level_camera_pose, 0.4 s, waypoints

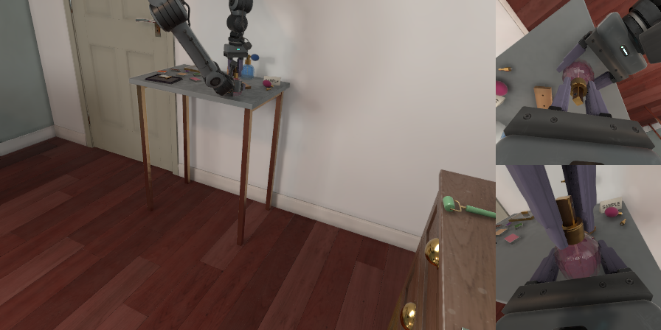R -35 408 1550, 20 26 95, 98 0 -20, 72. L -36 351 1543, 0 100 0, -91 0 -41, 30. Base. Camera 1245, 3 46 89, 100 -6 0
R491602637520526595598500480072 L491588636500600500409500459030 B500500500

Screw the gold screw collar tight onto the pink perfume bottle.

R491602637519526595598500481066 L491588636500600500401500486022
